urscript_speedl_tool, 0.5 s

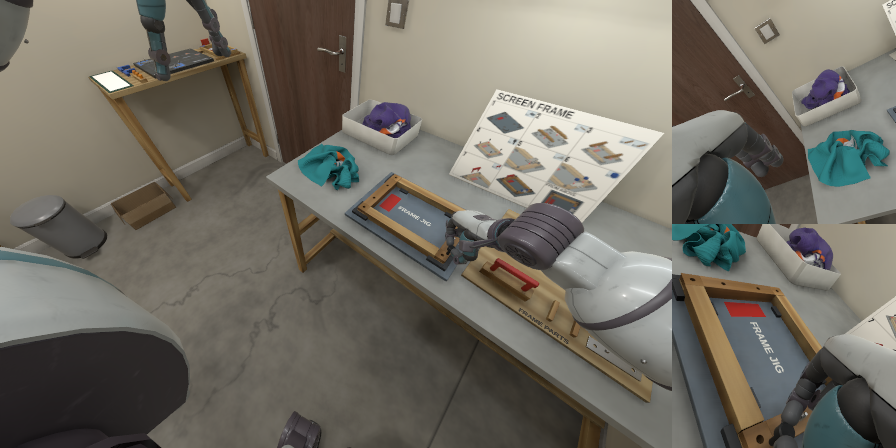R 309 534 336, 0 100 -1, 4 1 100, 4, tips 24 40 132, 27 72 135, 9 56 78. L -270 155 527, 0 100 0, -46 0 -89, 119, tips 21 13 152, 30 -130 154, 6 -130 154. Base. Camera 600, 0 78 62, 100 0 0

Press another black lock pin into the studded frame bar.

speedl(in_tool([0.021, -0.001, 0.019, -0.02, 0.00, 0.00]), a=5) # right
rq_move(255) # right
set_thumb([0.000, 0.000, 0.000]) # right
set_index([0.000, 0.000, 0.000]) # right
set_middle([0.000, 0.000, 0.000]) # right
speedl(in_tool([0.000, 0.000, 0.000, 0.00, 0.00, 0.00]), a=5) # left
rq_move(0) # left
set_thumb([0.000, 0.000, 0.000]) # left
set_index([0.000, 0.000, 0.000]) # left
set_middle([0.000, 0.000, 0.000]) # left
set_base([0.000, 0.000, 0.000])
